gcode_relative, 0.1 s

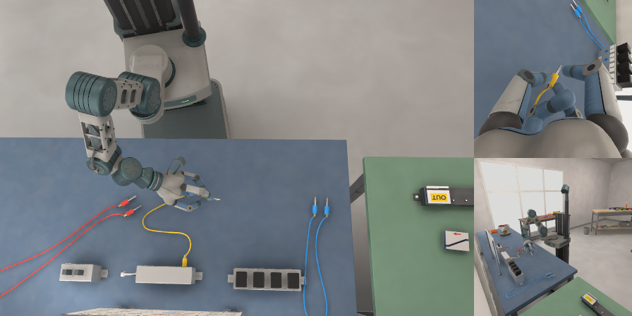R 547 117 57, 28 74 -62, 93 -36 -1, 9, tips 0 -16 159, 37 0 158, 0 12 157, 24 0 99. Base. Camera 833 244 1292, -31 0 -95, 16 99 -5

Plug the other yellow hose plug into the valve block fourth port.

G91 G1 X6.2 Y5.0 Z0.4 A-0.2 B-0.1 C-4.0 S0.0
